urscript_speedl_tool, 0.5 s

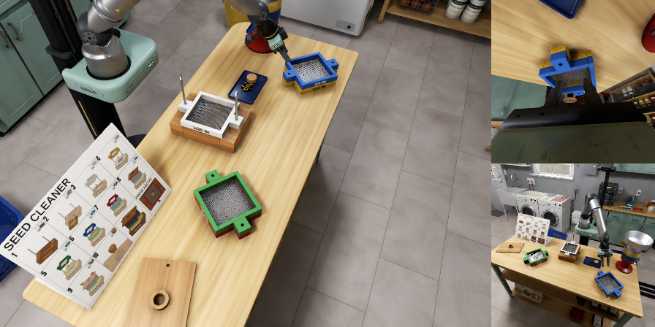R 170 928 1171, 53 85 8, -16 1 99, 40. Base. Camera 1052, 1 82 57, 100 -1 0

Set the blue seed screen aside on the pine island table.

speedl(in_tool([-0.133, 0.111, 0.138, -0.21, -0.01, -0.31]), a=5)
rq_move(161)
set_base([0.000, 0.000, 0.000])
